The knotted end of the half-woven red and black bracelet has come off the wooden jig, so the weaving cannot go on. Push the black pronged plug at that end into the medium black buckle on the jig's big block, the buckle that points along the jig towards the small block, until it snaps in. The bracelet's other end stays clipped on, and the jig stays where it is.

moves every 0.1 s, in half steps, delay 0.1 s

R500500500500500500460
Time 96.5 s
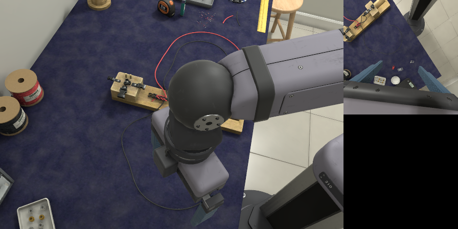C558 R512635295500600500549500413128e588555306

R501506516506498501460
R503516544514494503460
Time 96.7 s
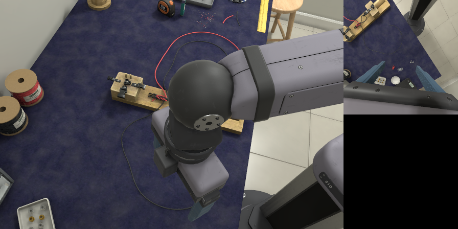C558 R512635296500600501549501413095e588555306

R504528575523488505460
R507538602534482505466
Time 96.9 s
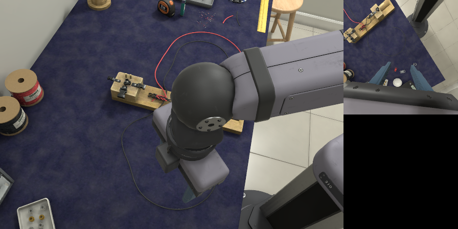C558 R513637302499600507551507414055e588554306

R508542614538476504500
R508542616540472503500
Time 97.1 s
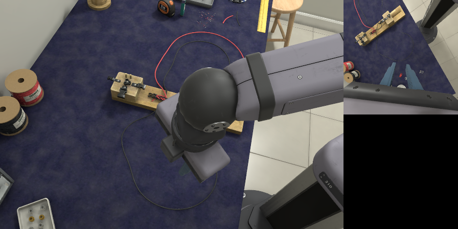C558 R514641313496598520557518420036e590553307

R505542618539466498500
R504542615538464496500
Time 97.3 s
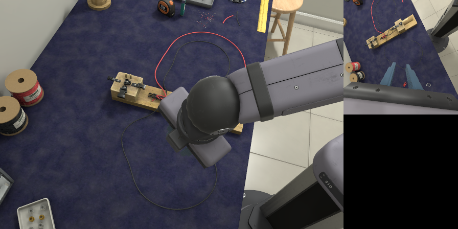C558 R515646325493594533566529430036e591553308

R504544613536460494500
R502546613535456491500
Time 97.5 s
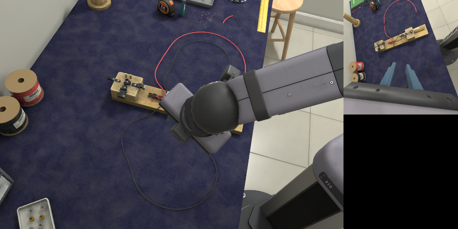C558 R515649335491591541573534441036e591553309

R502546613531452488500
R501548609527450487500
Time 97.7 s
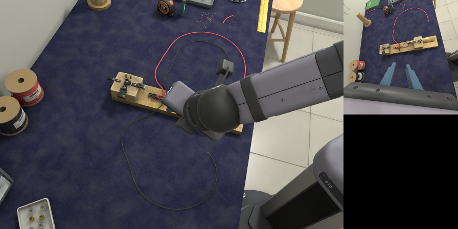C558 R516656350485584552585538463036e590553311

R500550606524448485500
R496552602520444484500
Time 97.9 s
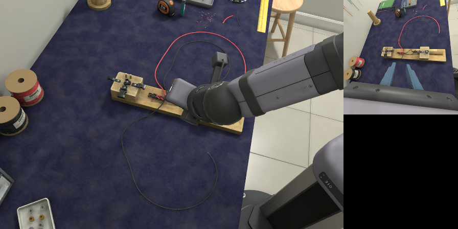C558 R516661361480581556592536482036e589554314

R493554597514442483500
R494554587510440482500
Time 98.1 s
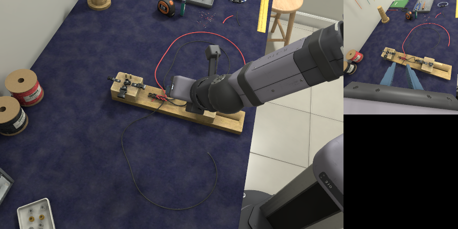C558 R516667372473579555595530504036e587555318

R492552576506438483500
R492550566503438484500
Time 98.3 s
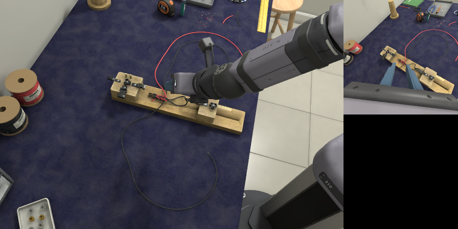C558 R515673380467579551594522526036e585557324

R490548555503438484500
R488546545502438482500
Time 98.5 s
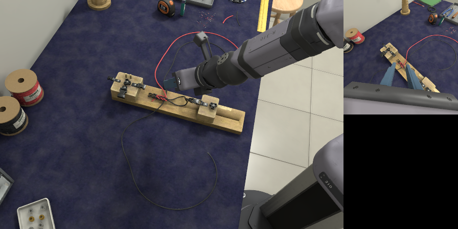C558 R515678387461581543586517547036e584559331

R487538532502438482500
R487534524504438482500
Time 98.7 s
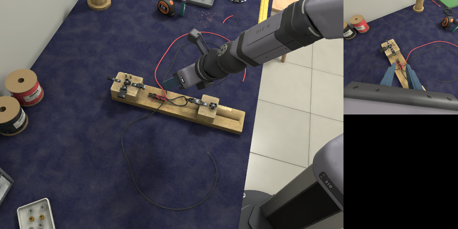C558 R514683391457584534574511566036e583563338

R488528516503446484500
R490522510503454486500
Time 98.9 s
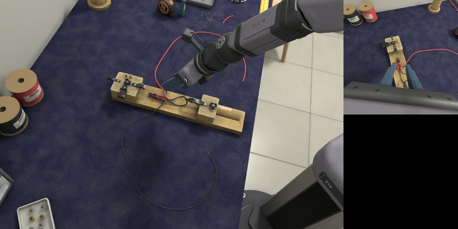C558 R513686392456586527562507578036e583566343

R493518505504462489500
R496512501504474491500
